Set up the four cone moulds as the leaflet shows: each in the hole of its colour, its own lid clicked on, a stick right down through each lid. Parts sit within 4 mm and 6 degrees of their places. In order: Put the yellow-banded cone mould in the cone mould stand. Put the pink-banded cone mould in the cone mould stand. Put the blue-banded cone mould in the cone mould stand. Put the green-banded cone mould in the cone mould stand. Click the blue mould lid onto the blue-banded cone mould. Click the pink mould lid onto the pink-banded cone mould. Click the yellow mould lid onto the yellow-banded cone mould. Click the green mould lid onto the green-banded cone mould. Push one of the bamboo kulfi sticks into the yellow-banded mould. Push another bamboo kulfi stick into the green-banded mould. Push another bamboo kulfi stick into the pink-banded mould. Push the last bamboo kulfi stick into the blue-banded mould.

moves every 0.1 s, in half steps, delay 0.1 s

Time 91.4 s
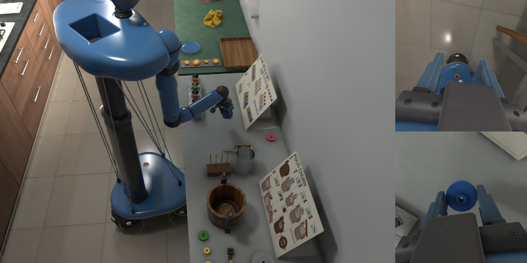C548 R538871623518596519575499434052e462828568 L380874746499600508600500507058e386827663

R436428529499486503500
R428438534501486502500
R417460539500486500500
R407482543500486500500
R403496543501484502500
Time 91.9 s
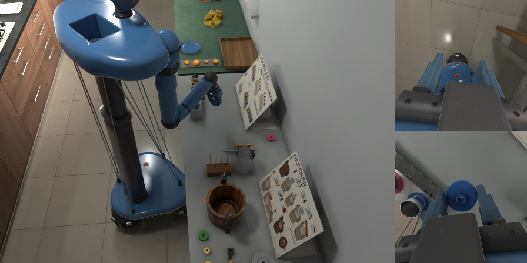C548 R519855632515597521583499444052e460828564 L380874746499600508600500507058e386827663

R405500542501484502500
R412504539501486502500
R424508536501488502500
R451516523501492502500
R478522509501494502500
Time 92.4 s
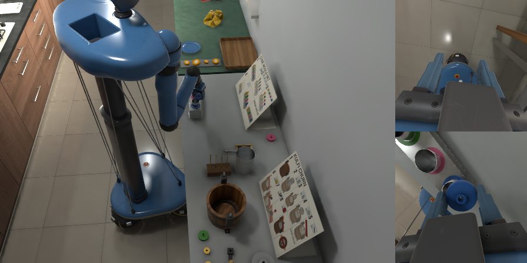C548 R496856643513597522589499455052e460828561 L380873746499600508600500507058e386827663

R493516503
hold
hold
hold
R500512500
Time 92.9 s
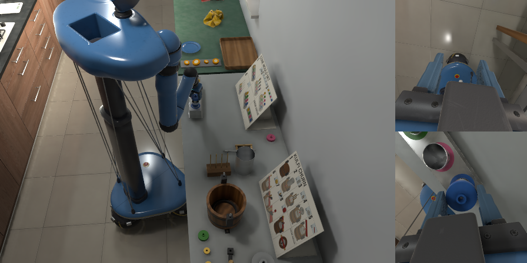C548 R494859644511597523590500456052e459828560 L380873746499600508600500507058e386827663

R500524500
R498528501
R498528501501502502500
R500528500
R500526500500500500500
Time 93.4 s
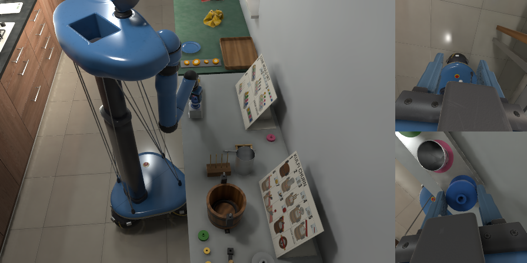C548 R494866644511597523590501456052e459828558 L380873746499600508600500507058e386827663

R500522500
R499524498
hold
hold
hold
